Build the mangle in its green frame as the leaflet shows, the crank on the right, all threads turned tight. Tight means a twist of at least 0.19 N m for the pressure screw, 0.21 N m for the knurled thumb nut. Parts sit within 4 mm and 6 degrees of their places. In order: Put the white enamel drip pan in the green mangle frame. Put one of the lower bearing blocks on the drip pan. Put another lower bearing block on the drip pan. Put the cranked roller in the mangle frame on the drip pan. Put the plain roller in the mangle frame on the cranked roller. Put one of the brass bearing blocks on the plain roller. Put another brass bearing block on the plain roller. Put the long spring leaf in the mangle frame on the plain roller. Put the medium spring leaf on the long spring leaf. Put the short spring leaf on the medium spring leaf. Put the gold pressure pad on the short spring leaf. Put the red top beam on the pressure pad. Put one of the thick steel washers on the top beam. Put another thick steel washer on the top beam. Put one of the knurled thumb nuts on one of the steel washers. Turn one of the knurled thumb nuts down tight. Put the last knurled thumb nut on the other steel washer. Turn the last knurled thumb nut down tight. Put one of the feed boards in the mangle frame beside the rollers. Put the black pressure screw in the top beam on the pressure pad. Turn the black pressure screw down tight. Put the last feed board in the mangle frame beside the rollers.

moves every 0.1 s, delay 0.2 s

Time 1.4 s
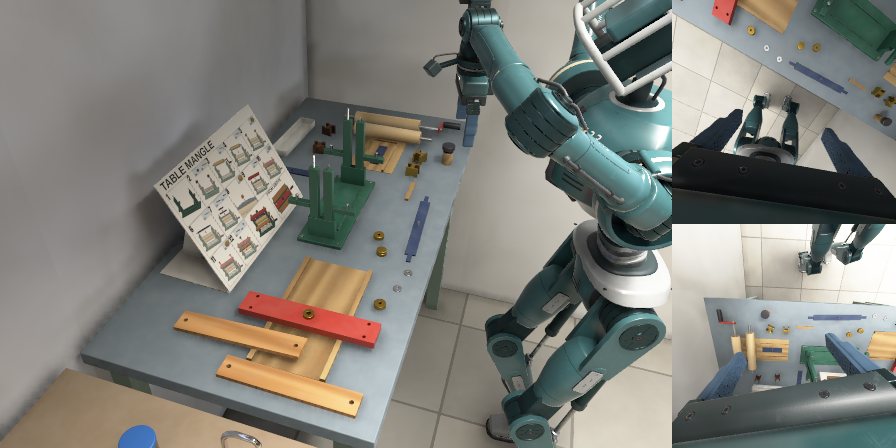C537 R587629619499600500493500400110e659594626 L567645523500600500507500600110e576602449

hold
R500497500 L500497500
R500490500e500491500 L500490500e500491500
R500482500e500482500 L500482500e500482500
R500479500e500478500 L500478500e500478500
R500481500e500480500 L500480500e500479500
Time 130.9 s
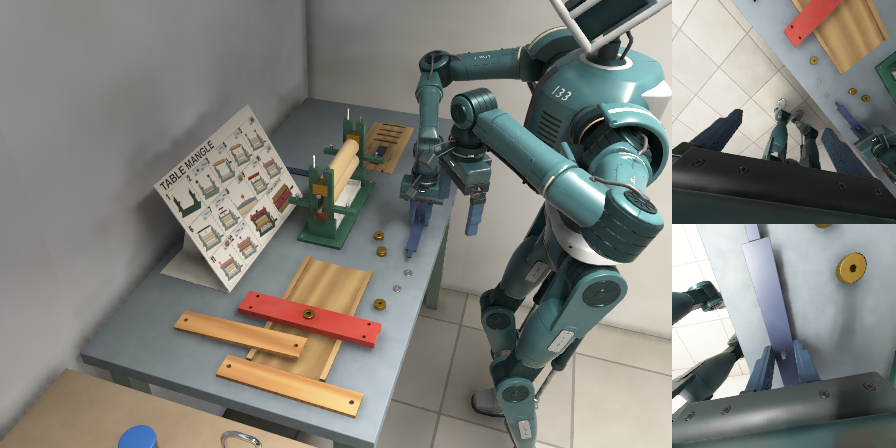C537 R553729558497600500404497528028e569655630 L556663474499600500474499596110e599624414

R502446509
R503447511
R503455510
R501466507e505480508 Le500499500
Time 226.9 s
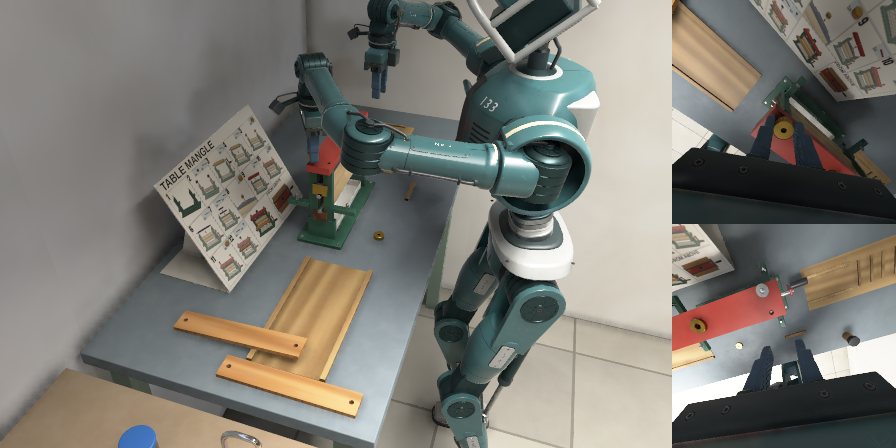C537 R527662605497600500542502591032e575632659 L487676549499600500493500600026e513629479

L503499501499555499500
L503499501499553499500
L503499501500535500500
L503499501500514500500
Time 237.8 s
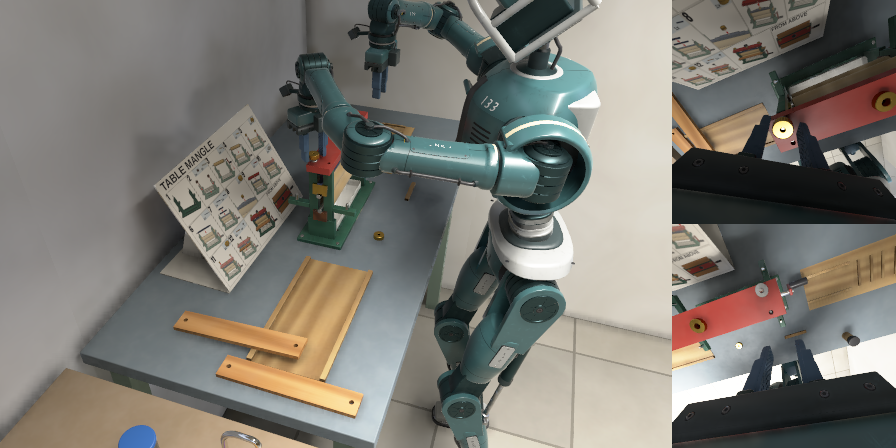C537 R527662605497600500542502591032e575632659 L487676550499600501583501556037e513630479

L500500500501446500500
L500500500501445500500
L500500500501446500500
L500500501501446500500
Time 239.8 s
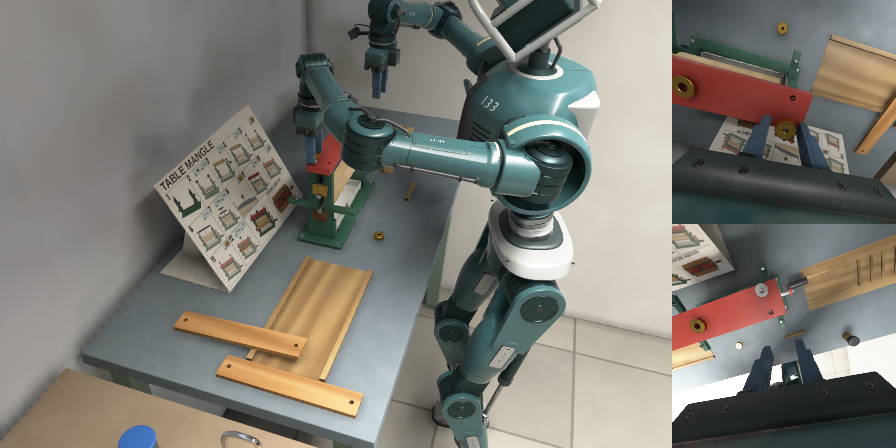C537 R527662605497600500542502591032e575632659 L487676550499600501479501402037e513627479

L500500500500500500500
L500500500500500500479
hold
hold
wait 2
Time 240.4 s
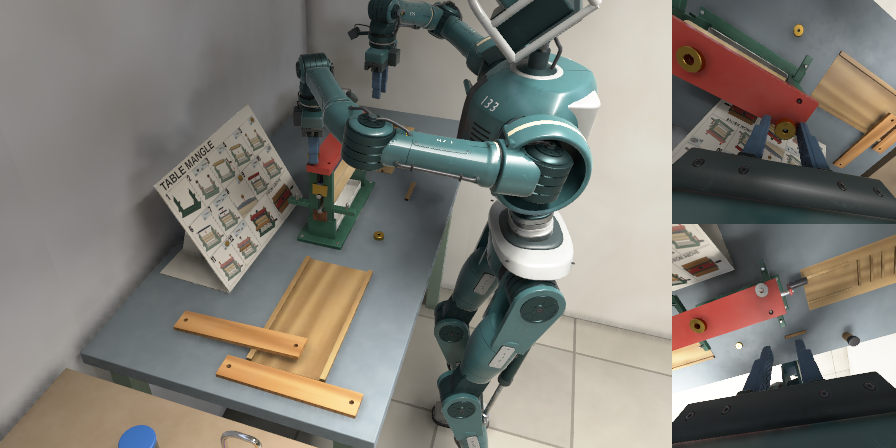C537 R527662605497600500542502591032e575632659 L487676550499600501495501400037e513626479

hold
hold
L500500502500515500500
L500500502500537500500
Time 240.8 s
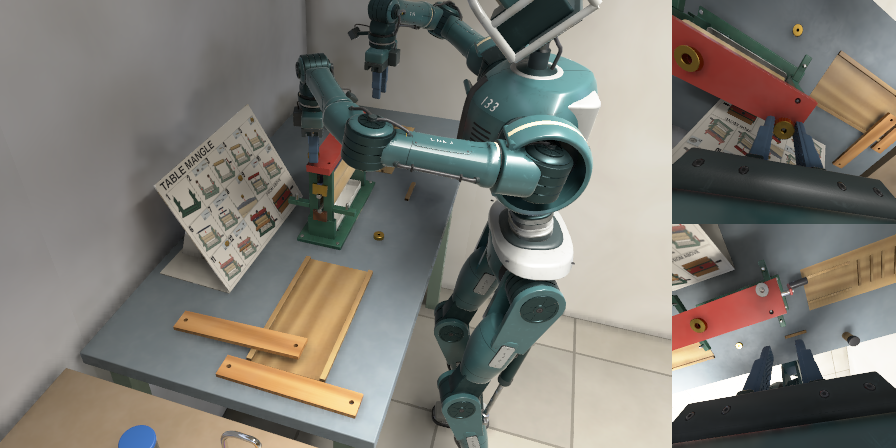C537 R527661605497600500542502591032e575632659 L487676549499600501495501400027e513626479

L500500502500550500500
L500500502500555500500
L500500502499556501500
L501500502500555501500
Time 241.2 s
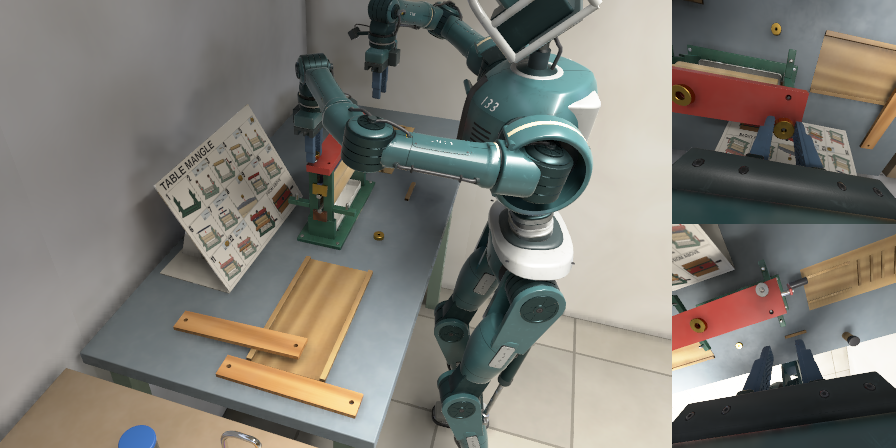C537 R527661605497600500542502591032e575632659 L487676549499600501452500412027e513627478

L501499503500556500500
L501499503499556500500
L501499503500555500500
L502499503500555500500
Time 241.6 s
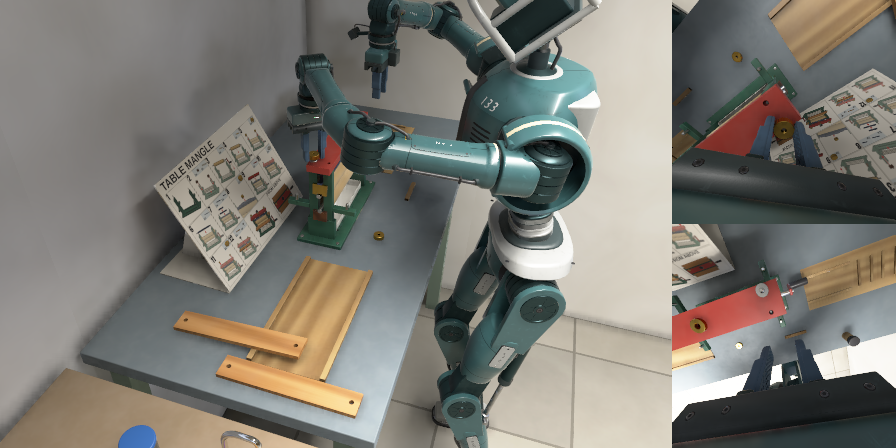C537 R527661605497600500542502591032e575632659 L487676549499600501403499475027e513628478

L502499503500557500500
L502499503500556500500
L502499502500556500500
L502499502500556500500
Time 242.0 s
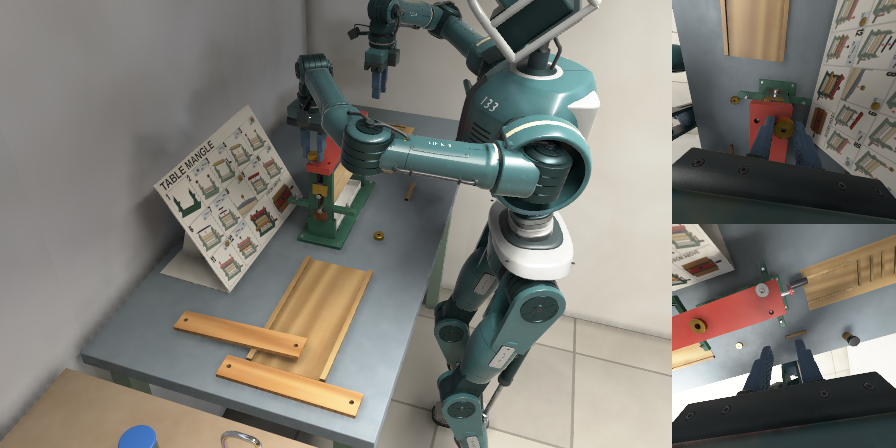C537 R527662605497600500542502591032e575632659 L487676549499600500416499554027e513629479

L502499502499557500500
L502499502499556500500
L502499502499547500500
L501499502500532500500
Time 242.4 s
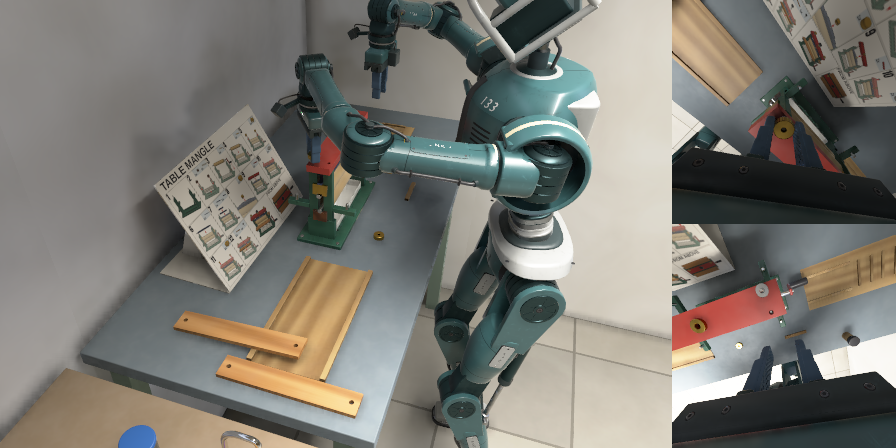C537 R527662605497600500542502591032e575632659 L487676549499600501482499598026e513629478

L500500502500523500500
L500500502500520500500
L501500502500519500500
L501500502500520500500
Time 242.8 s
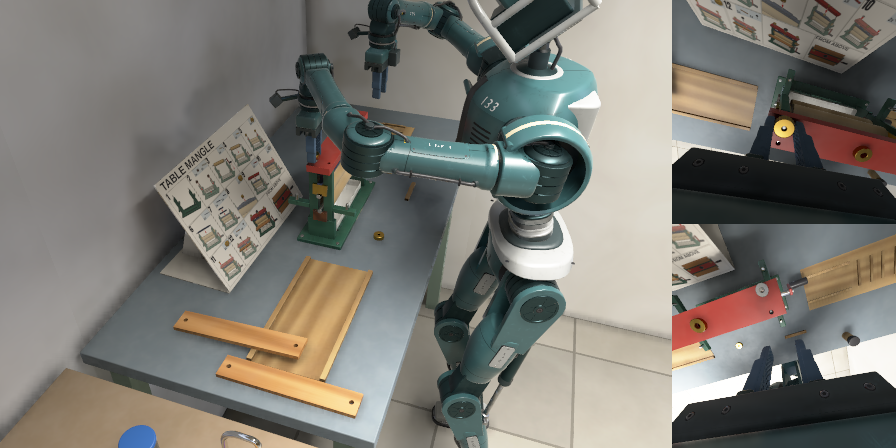C537 R527661605497600500542502591032e575632659 L487676549499600501534500594027e513630479

L500500500500493500500
hold
hold
hold
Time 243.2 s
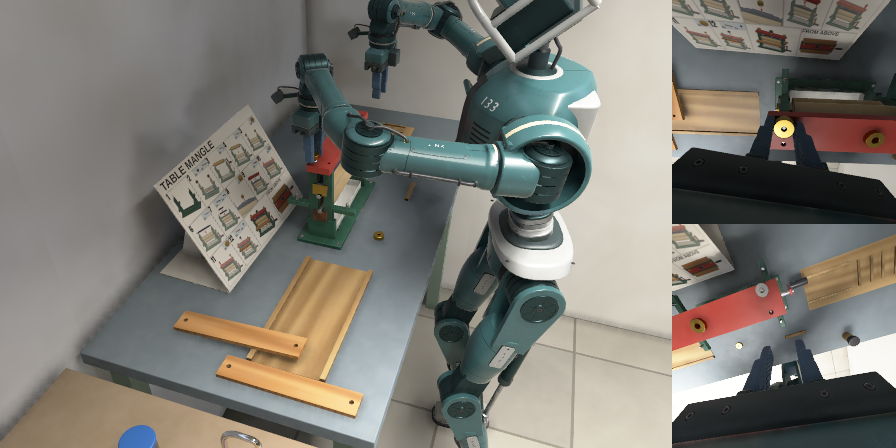C537 R527662605497600500542502591032e575632659 L487676549499600500545500589027e513630479

hold
L500500500500500500514
hold
hold
hold
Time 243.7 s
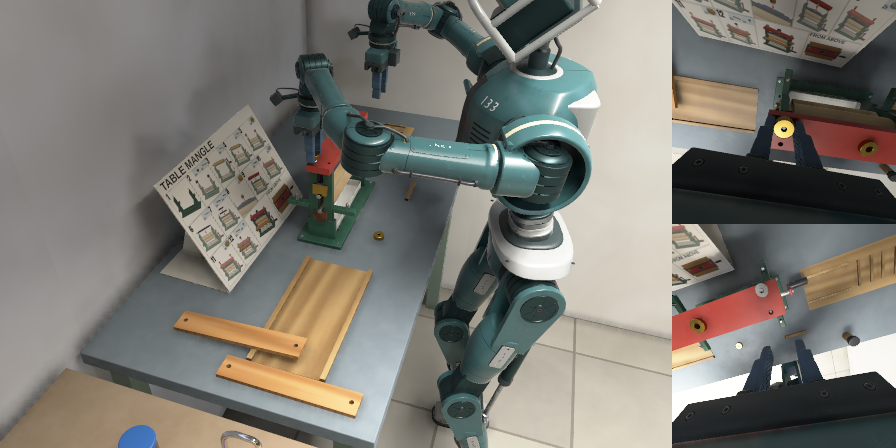C537 R527662605497600500542502591032e575632660 L487676549499600500540500592031e513630479

hold
hold
R500505495500496500520 L500496500
R500513486500489500500 L500490500
R500523476500481500500 L502482495
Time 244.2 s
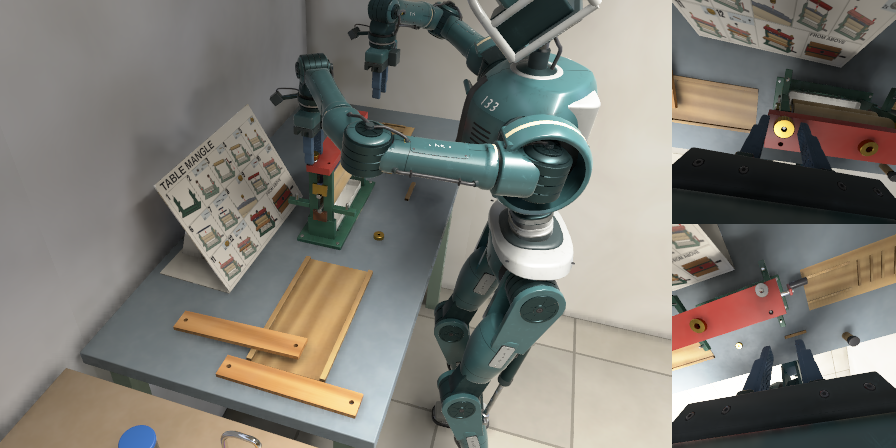C537 R527662605497600499541502591032e575632659 L487676549499600500540500592040e513630479

R499531468500474500500 L505473486500499500500
R499535463500470500500 L510474471500494500500
R500536462500469500500 L516484455500489500500
R500536462500469500500 L519494445500486499500
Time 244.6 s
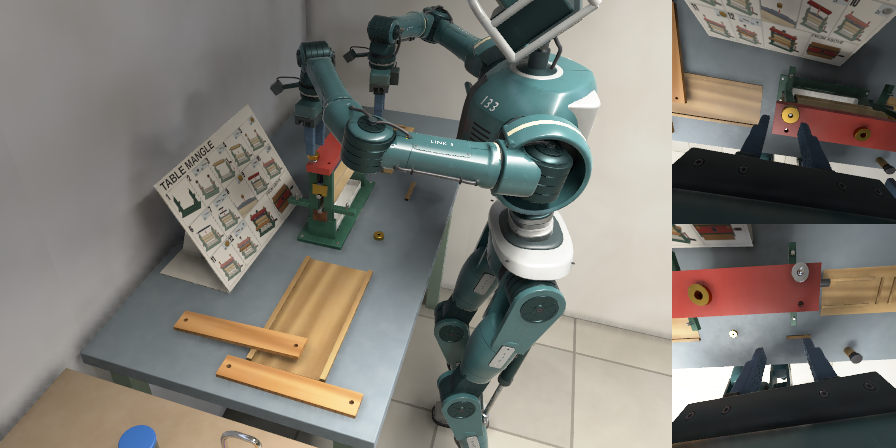C537 R527673594498600500510501599052e568635657 L489667545498600501538500592040e513626476

R500538461499469500500 L521498441500486499500
R500539461499469500500e468517475 L521499442500487499500
R500539460500469500500e468517472 L521499442500487499500e523492442
R500538460500469501500e469519470 L521499441500487499500e528491443
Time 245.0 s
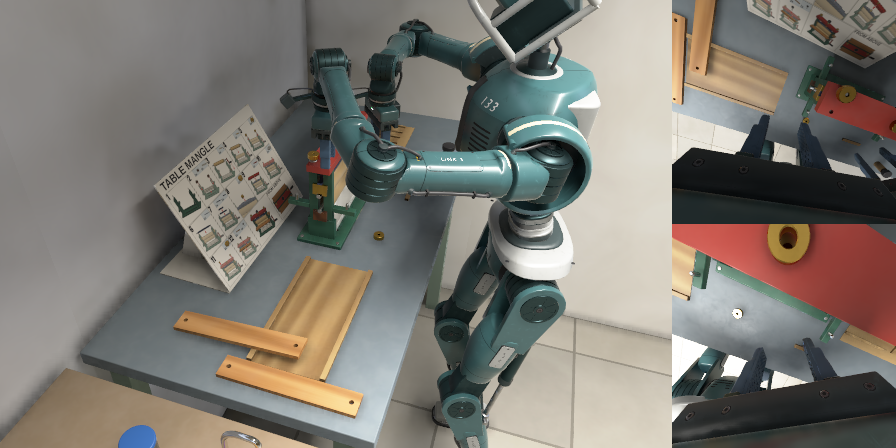C537 R527689577498600499464500593052e554642649 L497664522498600501520500598040e515625453

R500536463499470501500e474519470 L521499441500487499500e531498446
R499535464499470500500 L521499442500487499500
R499536463500469500500 L521499442499487499500
R500537466500472500500 L522499441499487499500
